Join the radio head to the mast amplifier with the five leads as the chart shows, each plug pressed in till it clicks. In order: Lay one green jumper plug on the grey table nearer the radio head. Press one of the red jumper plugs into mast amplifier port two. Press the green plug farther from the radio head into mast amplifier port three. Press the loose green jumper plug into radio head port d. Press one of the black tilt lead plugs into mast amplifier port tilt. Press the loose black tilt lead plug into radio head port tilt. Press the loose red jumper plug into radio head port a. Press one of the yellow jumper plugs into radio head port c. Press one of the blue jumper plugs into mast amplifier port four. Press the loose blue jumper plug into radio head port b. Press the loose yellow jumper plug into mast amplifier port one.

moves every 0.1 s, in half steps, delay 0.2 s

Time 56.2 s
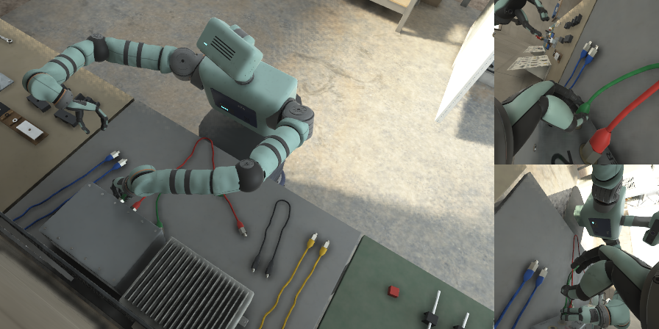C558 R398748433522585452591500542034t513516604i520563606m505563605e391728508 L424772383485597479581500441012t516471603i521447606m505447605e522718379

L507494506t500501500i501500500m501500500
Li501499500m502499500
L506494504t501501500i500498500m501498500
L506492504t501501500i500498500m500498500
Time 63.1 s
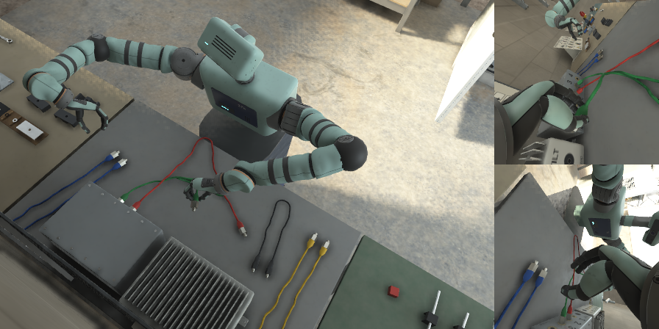C558 R398747433522585452591500542034t513516604i520563606m505563605e391728507 L485756378473595487595525481013t513473604i521448605m505448605e587692381

L539516431480536488500
L520526427475532480500
L506536429475526476500
L496546437481516480500
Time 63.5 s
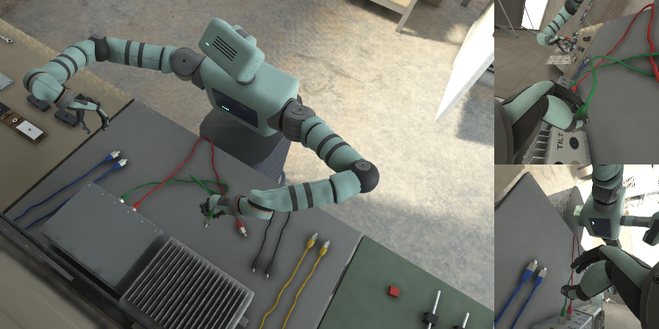C558 R398747433522585452591500542034t513516604i520563606m505563605e391728507 L497760362472595486585518451013t513474604i520448605m505448605e596710375

L491546452486510486500e448510478
L493534473
L496518489
L499506498497500499500
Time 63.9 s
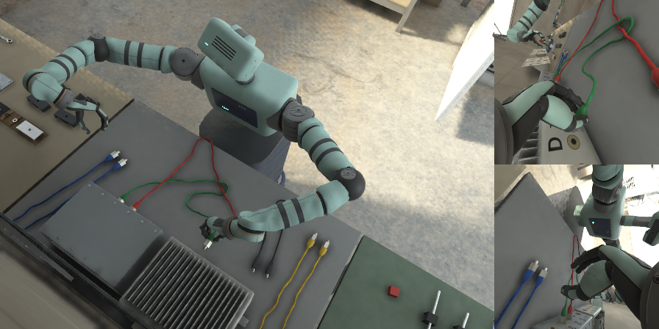C558 R398747433522585452591500542034t513516604i520563606m505563605e391728507 L496770349481596477580501439013t513474604i520448605m505448605e587712371

hold
hold
hold
Lt499483494
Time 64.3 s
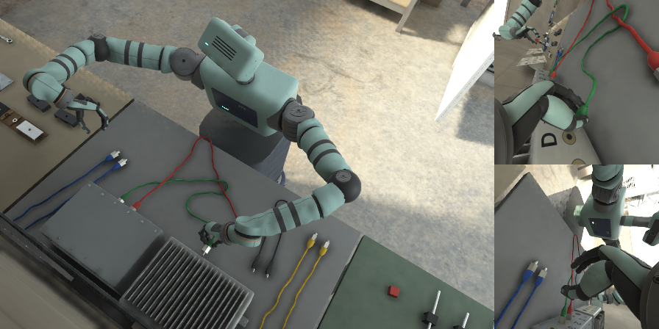C558 R398747433522585452591500542034t513516604i520563606m505563605e391728507 L496772348482595476580500439013t513474604i520448605m505448605e586713371

hold
L499496503
hold
hold
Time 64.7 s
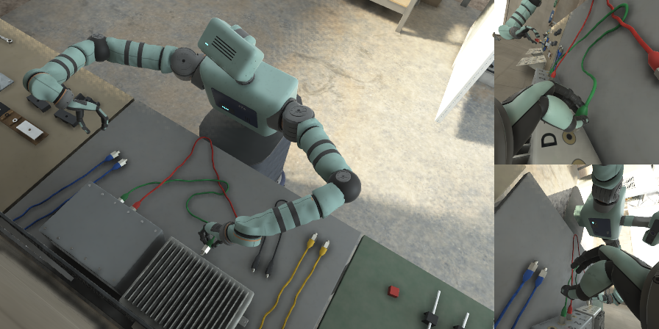C558 R398747433522585452591500542034t513516604i520563606m505563605e391728507 L496772348482595476580500439013t512474604i520448605m505448605e586713371

L499496492
L498496484
L497498486
L496498491e490516491
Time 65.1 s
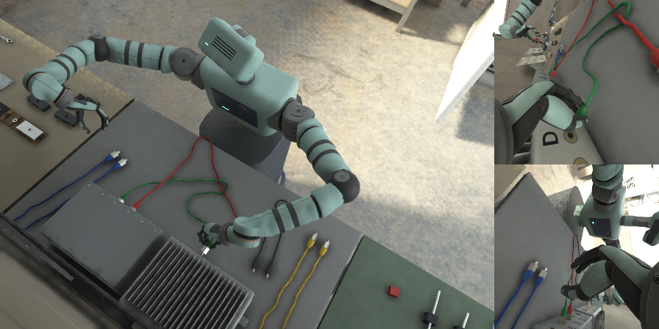C558 R398747433522585452591500542034t513516604i520563606m505563605e391728507 L495772346482595476580500440013t512474604i520448605m505448605e585713370

Re499504492 L495496493e490520491
L495496493e489514494
L495496493e487510494
L496500491e486516493
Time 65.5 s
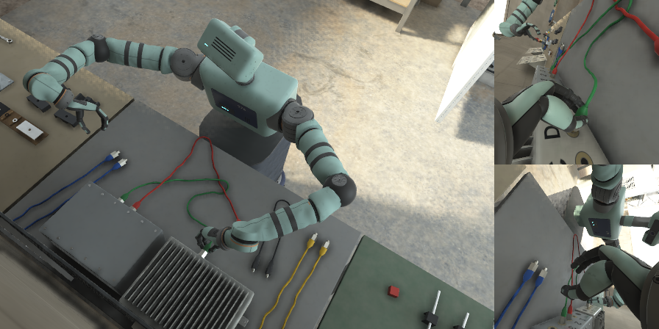C558 R398747433522585452591500542034t513516604i520563606m505563605e391728507 L494772344482596476580500439013t513474604i520448605m505448605e584716369

L494500491
hold
hold
Lt496483494i497511496
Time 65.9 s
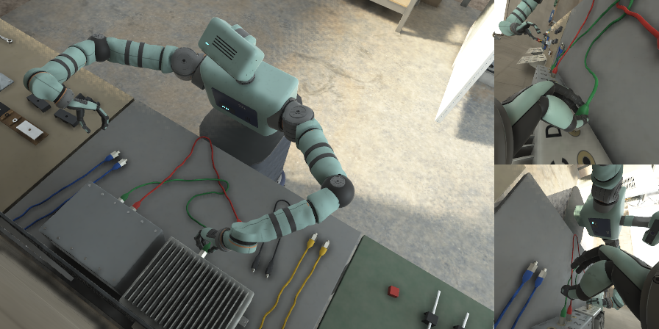C558 R398747433522585452591500542034t513516604i520563606m505563605e391728507 L493772344482596476579500439013t514473604i521448606m505448605e583717369

hold
hold
L504498500
L509498507
L510498513
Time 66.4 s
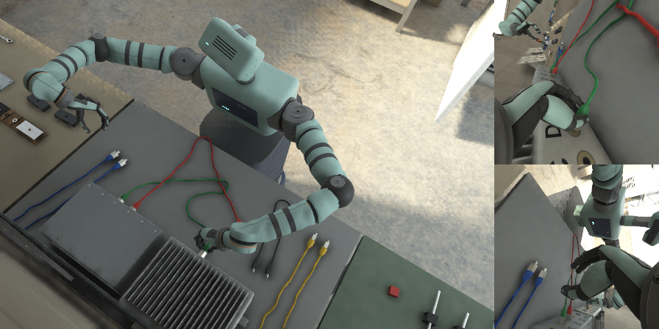C558 R398747433522585452591500542034t513516604i520563606m505563605e391728507 L493772344482596476579500439013t514473604i520447606m505448605e582717368

L512496519
hold
L505496507
hold
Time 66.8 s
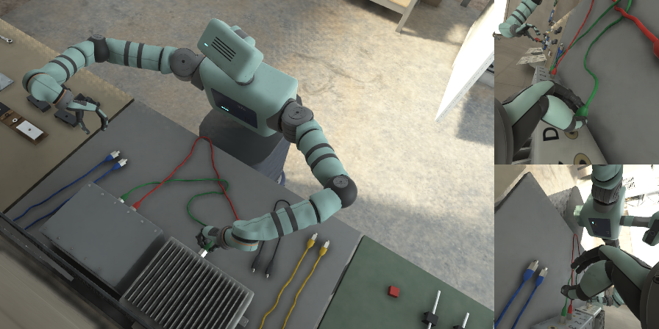C558 R398747433522585452591500542034t513516604i520563606m505563605e391728507 L495772346482595476580500440013t511474604i520449605m505448606e586716370

hold
R521498483502500506500
R545498462503502514500
R571498439503504523500
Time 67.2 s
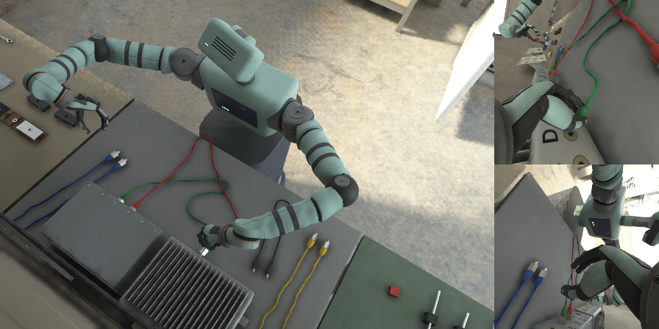C558 R398748432522585452591500542034t513516604i520563606m505563605e391729506 L495772346482595476580500440013t510474604i520449605m505448606e586717370

R585500423502506527500
R592500418499512524500 Lt501483494
R594500417497516519500
R594500417494520513500
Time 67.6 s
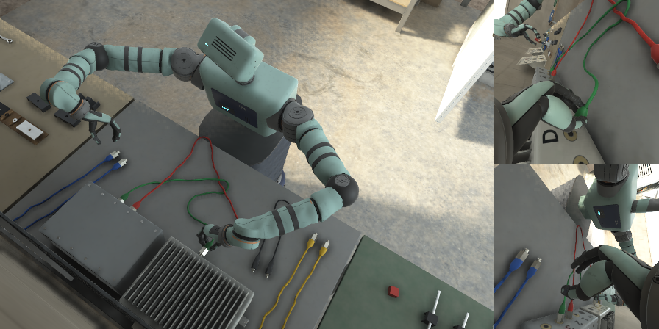C558 R411748420507589454591513540034t513516604i520563606m505563605e391730496 L495772346482595476580500440013t510474604i520449605m505448606e586716370

R591502416493524509500 L501496504
R591502416493528503500
R591502416492530497500
R589502417493532492500
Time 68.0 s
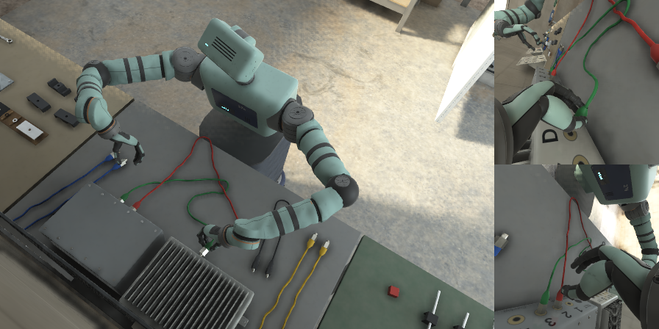C558 R433749399488587452594525523034t513516604i520563606m505563605e396733472 L495772346482595476580500440013t511474604i520449605m505448606e586716370

R589502417493536488500
R589502417493538483500 Lt502483494m500510495
R588502418493538481500e563530425
R585500421494538479500
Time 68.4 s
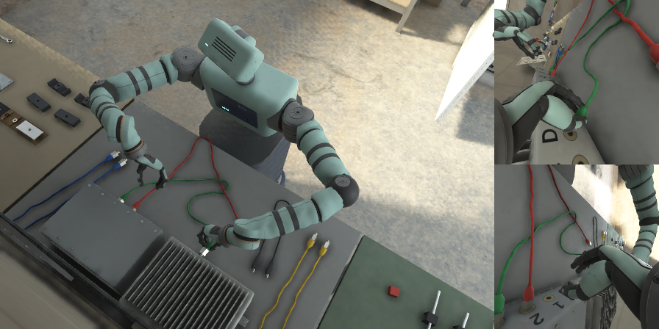C558 R453750380482586453598519497034t513516604i520563606m505563605e407736454 L495772346482595476580500440013t511474604i520449605m505448606e586716370

R578500426493538477500
R558500445495528483500
R535500469496518489500
R514500488
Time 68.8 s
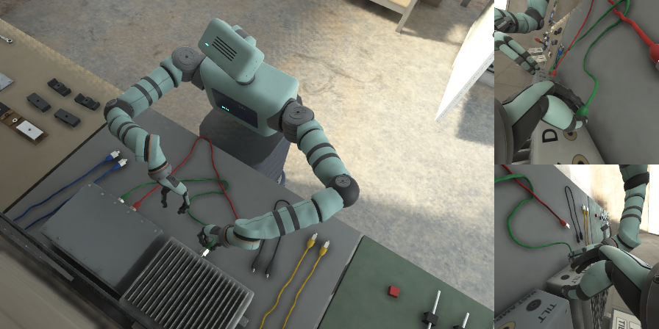C558 R471751363482588455595504469034t513516604i520563606m505563605e421740442 L496772346482595476580500440013t511474604i520449605m505448605e586716370

hold
R499498503
hold
hold
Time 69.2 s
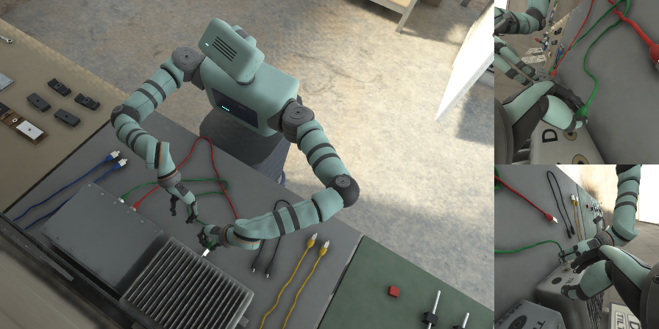C558 R474751360483588455593500464034t513516604i520563606m505563605e422741441 L495772346482595476580500440013t511474604i520449605m505448605e586716370

hold
R497498503
R495498504
hold
R498496505
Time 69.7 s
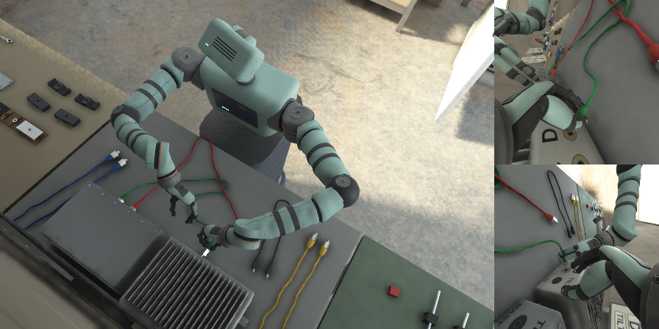C558 R474751360483587455593500464034t513516604i520563606m505563605e422741441 L495772346482595476580500440013t511474604i520449605m505448605e586716370

hold
hold
L499496503504496499500
L496496501505492496500
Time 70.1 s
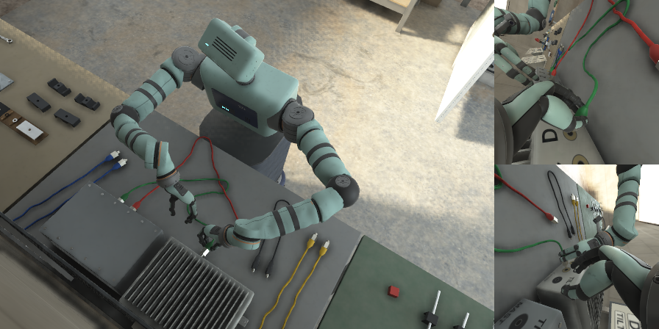C558 R474751360483587455593500464034t513516604i520563606m505563605e422741441 L495772346482595476580500440013t511474604i520449605m505448605e586716370

L493496499
L492496497
L494496496500500500500
L495496493
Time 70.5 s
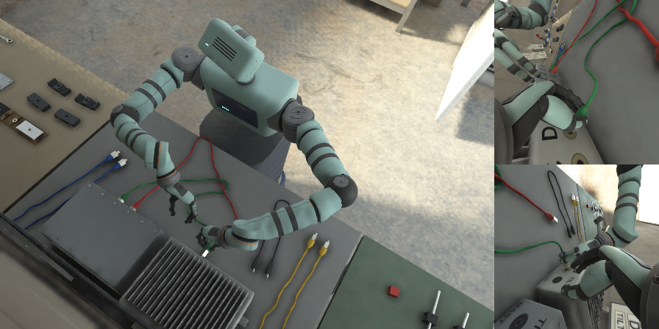C558 R474751360483587455593500464034t513516604i520563606m505563605e422741441 L494772345484596478582500442013t511474604i520449605m505448605e584716369

L493496492
L493496492
L496496495
hold
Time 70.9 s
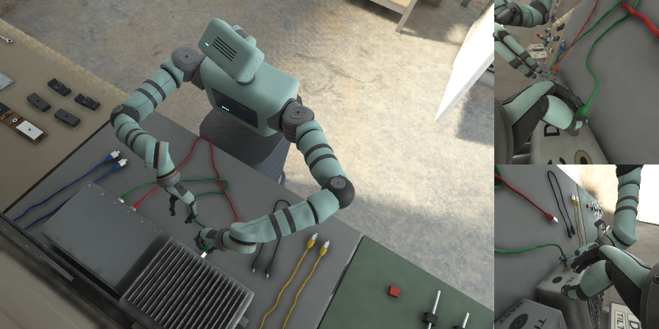C558 R474751360483587455593500464034t513516604i520563606m505563605e422741441 L493772343485596478582500442013t512474604i520449605m505448605e583717369

hold
L500496496500502500500t503472488i498516494m500514493
L501496491500506500500t506460476i496523489m499521488
L498498484498514501500t506460475
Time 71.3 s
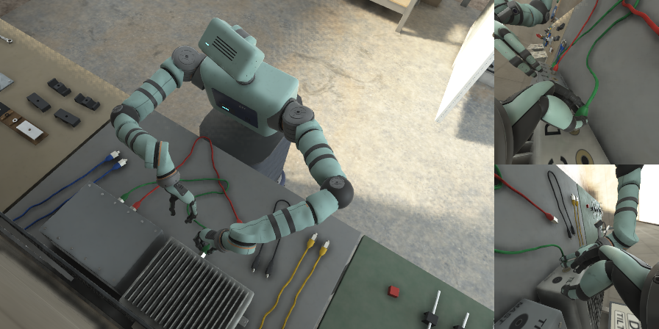C558 R474751361483587455593500464034t513516604i520563606m505563605e422741441 L493772343484596478582500442013t512474604i520449605m505448605e582717368

L494498479498520501500t506459475i494524488m497522488e469530487
L490498474498518501500t507459474i494523489e467532487
L488498470498512501500t506460474e471522492
L488500477e478516494
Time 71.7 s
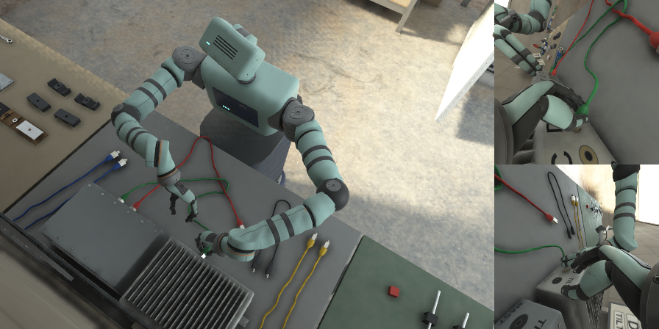C558 R474751361482587454593500464034t513516604i520563606m505563605e422741441 L493772341482596481574500433011t514472604i522448606m507448605e579720367

Le487516494
L500500489498494501500
L503500497498488501500
L504500505498480501500e523504504
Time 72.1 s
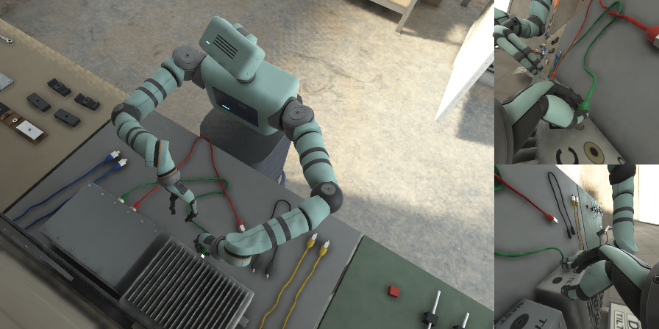C558 R474751361483587455593500464034t513516604i520563606m505563605e422742441 L492772340481596481571500430011t519468603i522443607m507446606e577724366

L504500511500476500500
L504498509500482500500
R501496504 L503498507
hold
